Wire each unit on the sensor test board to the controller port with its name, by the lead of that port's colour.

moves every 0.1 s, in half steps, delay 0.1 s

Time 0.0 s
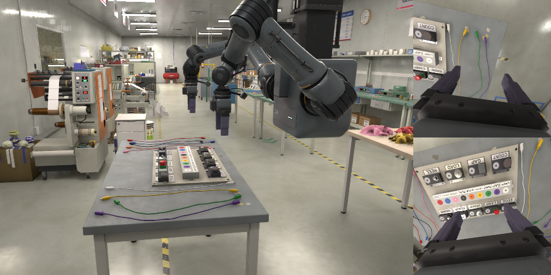C514 R480565656500600500515500401094e551477671 L515569551500600500515500401094e530472481

hold
L502500496501498499500
L504500489503492495500
L506500473505486490500
L510500457508482485500
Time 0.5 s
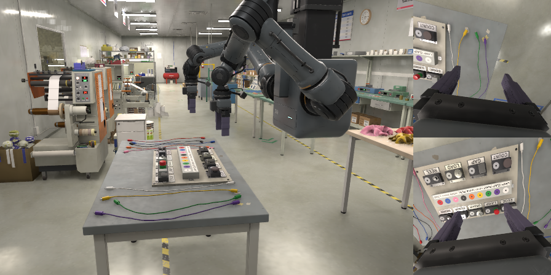C514 R480565656500600500515500401094e551477671 L516569548504600502521501402094e530473476

L515500436508480482500
L518500420508478482500
L518498409508478482500
L520498399508478479500
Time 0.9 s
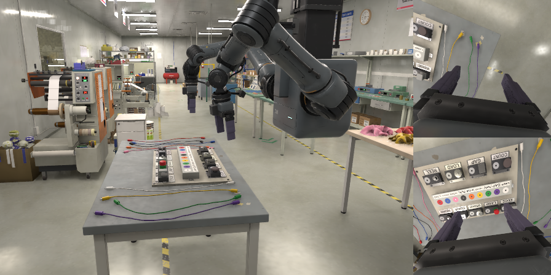C514 R480565656500600500515500401094e551477671 L519568531516598511537504407094e532478454

L521500394508478482500
L521500394508478482500e563528391
L520498399508478482500
L517498408508478482500
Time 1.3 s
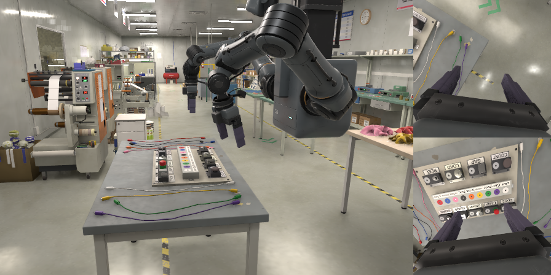C514 R480565656500600500515500401094e551477671 L524568508527594522553504415094e546486429

L515498420507478481500
L512498436507478481500
L508498455505482485500
L506498473504486489500
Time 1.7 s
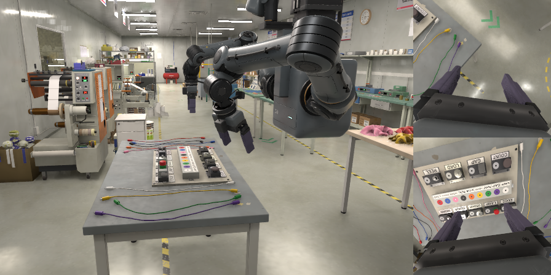C514 R480565656500600500515500401094e551477671 L527568493535588532566501425094e556493417

L502498487502492493500
L499500496
L499500499500500500500
L500500500
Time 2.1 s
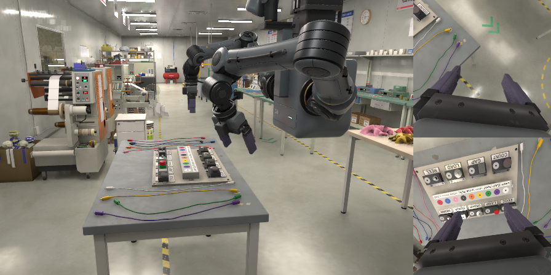C514 R480565656500600500515500401094e551477671 L527567492536587535569500428094e558494416

hold
B499497502
B496490508
B492480516
B487470523
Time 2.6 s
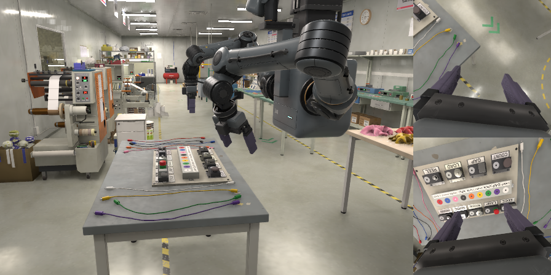C514 R478565657500600500517500401094e549477675 L529567493536587535570500429094e562494419

B484461529
B481453535
B480447540
B478442544
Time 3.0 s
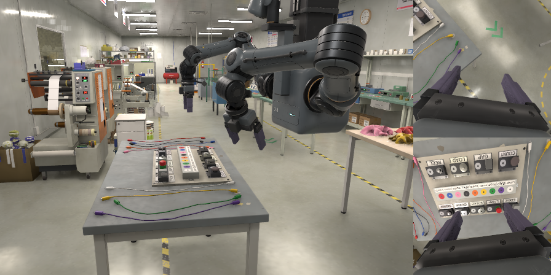C514 R473565664500600500526500404094e540477690 L538567507532587538577500436094e580494438

B477440546
B477439546
B477440545
B478442544
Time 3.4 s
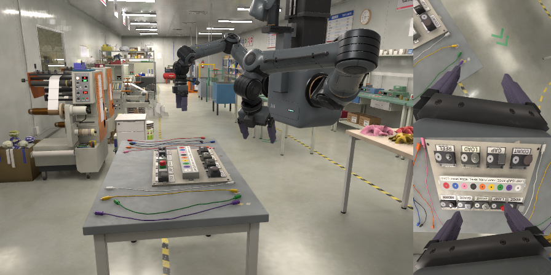C514 R463565674500600500540500408094e526477709 L550568527526587543585500448094e601494465

B480447541
B482453536
B485460530
B488469524
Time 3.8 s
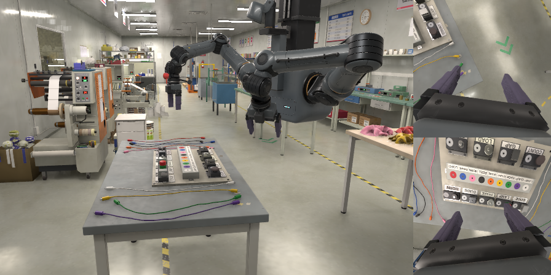C514 R453565682500600500550500414094e512477723 L557568546521587545591500458094e615494489

B491478517
B495488509
hold
hold
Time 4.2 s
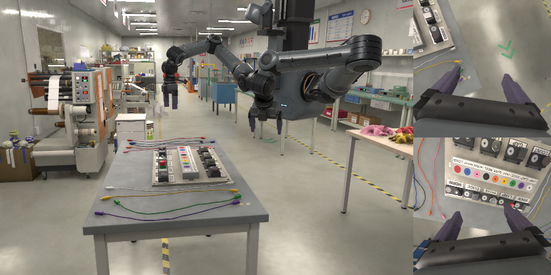C514 R449565684500600500554500416094e508477727 L559568554519587546593500462094e618494496

hold
hold
hold
hold
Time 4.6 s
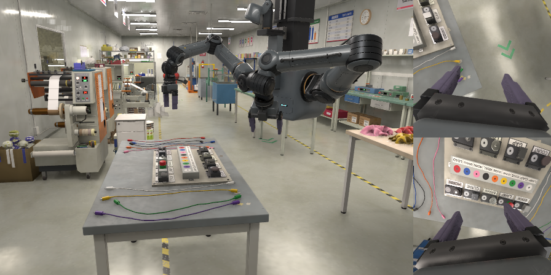C514 R449565684500600500554500416094e508477727 L559567553519587546593500462094e618494496

hold
R501502502
R505512509500502494500
R515530522501506483500e490506495
R528550542500512475500e485508492
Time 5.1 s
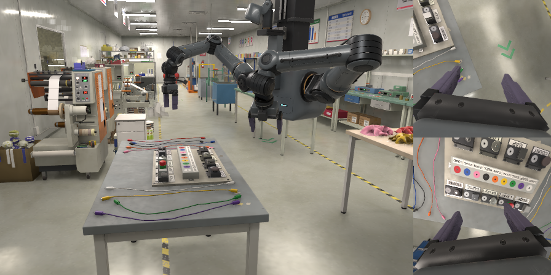C514 R450567685504600500553498415094e507478726 L559567553519587546593500462094e618494496

R539566559499518465500e479514492
R553576576501522456500e472520490
R567580592501528451500e469524487
R579572605501534449500e469528489
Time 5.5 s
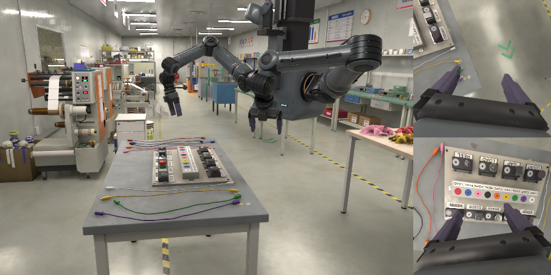C514 R460582700532595497537485408094e501482724 L559567553519587546593500462094e618494496

R587558615501538449500e467532489
R589542623504542453500e467534489
R588524625507544456500e469536489
R585504622509542463500e472536492
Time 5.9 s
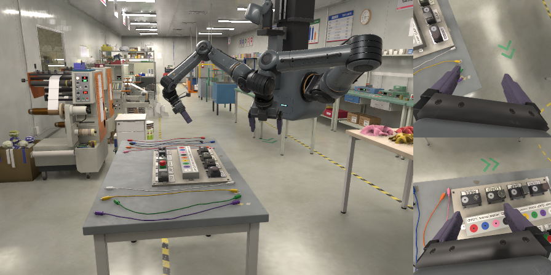C514 R479594726562576484500479402094e494490722 L559567553519587546593500462094e618494496

R576486614509540470500e477534495
R565472605511536476500e481532493
R550464591513532481500e484528495
R539460576512526486500e488524495
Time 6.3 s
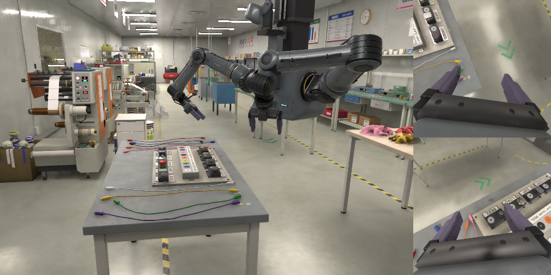C514 R495590750570564468467490406094e490497721 L559567553519587546593500462094e618494496

R529464558512520490500e491518497
R520472542510514493500e493514498
R512480526507508496500e496508499
Re497504499
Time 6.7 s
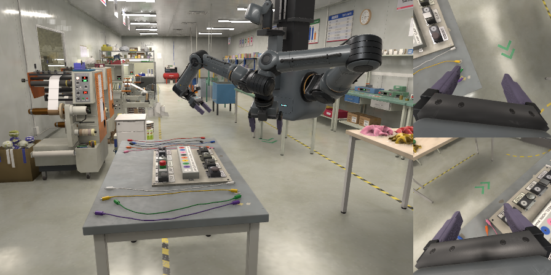C514 R501582762570562463454500411094e488500721 L559567553519587546593500462094e618494496

hold
hold
R500500500
hold
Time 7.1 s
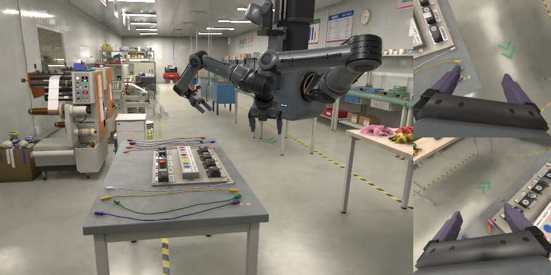C514 R501582763570562463453500412094e488500720 L559567553519587546593500462094e618494496

R500504500 L500504500
R500514500e500514500 L500514500e500514500
R500528500e499528498 L500528500e500530500
R500540500e500540500 L500540500e500540500
R500548500e501544504 L500548500e499544498
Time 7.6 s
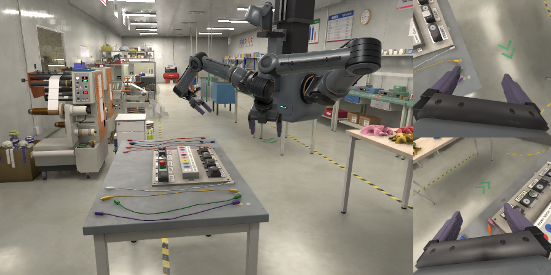C514 R501587763570562463453500412094e488506721 L559572553519587546593500462094e618500496

R500550500e502546506 L500550500e497544499
R500542500e501540502 L500542500e500540500
R500540500e500540500 L500540500e500540500
R500540500e500540500 L500540500e500542500
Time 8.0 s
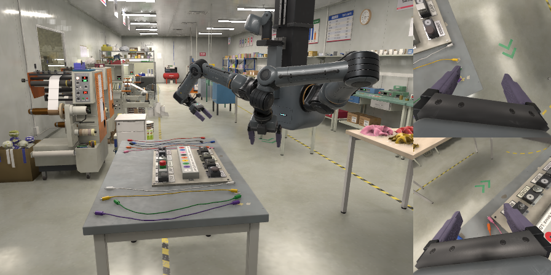C514 R501597763570562463453500412094e488516721 L559582553519587546593500462094e618509496

R500540500e500540500 L502540499e500542500
R500540500e500540500 L500540500e500540500
R500538500e500540500 L500538500e500538500
R500536500e500536500 L500536500e500536500
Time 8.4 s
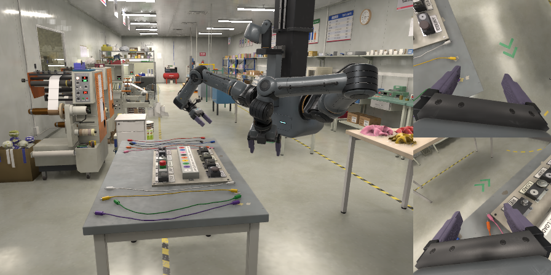C514 R501606763570562463453500412094e488525721 L559592553519587546593500462094e618518496

R500534500e500534500 L500534500e501536502
R500536500e500536500 L500536500e501538502
R500538500e500538500 L500538500e500538500
R500534500e499536498 L500534500e501536502
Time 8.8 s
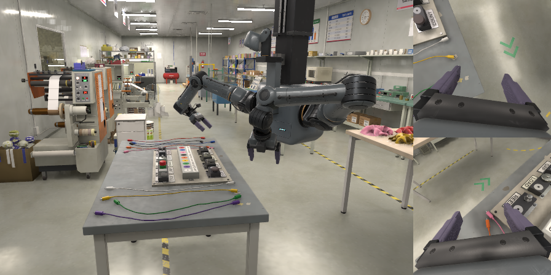C514 R501614763570562463453500412094e488533721 L559600553519587546593500462094e618526496

R500524500e498530494 L500524500e503532503
R500510500e498516494 L500510500
hold
hold
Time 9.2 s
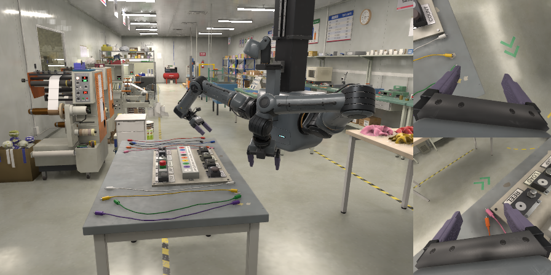C514 R501618763570562463453500412094e488537720 L559604553519587546593500462094e618531496

hold
hold
R500502500500500500460
R500502500500500500460
R500500500500500500460
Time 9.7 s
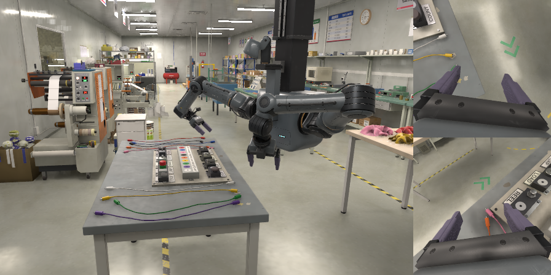C514 R501618763570562463453500412094e488537720 L559604553519587546593500462094e618531496

hold
R500500500500500500460
R500500500500500500462
hold
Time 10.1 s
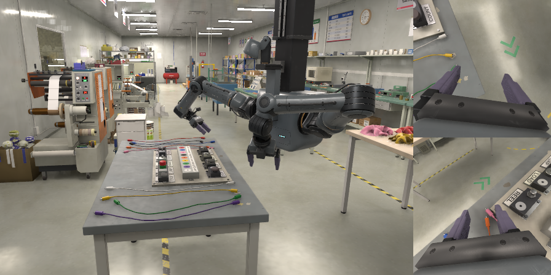C514 R501618763570562463453500412042e488537720 L559604553519587546593500462094e618531496

hold
R500502500
R500512500
R500524500
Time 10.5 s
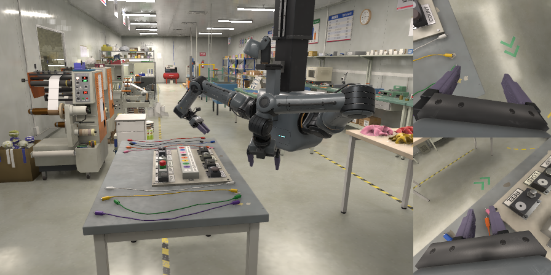C514 R501619763570562463453500412033e488537721 L559604553519587546593500462094e618531496

R502542499
R502558499
R500564500
R500562500
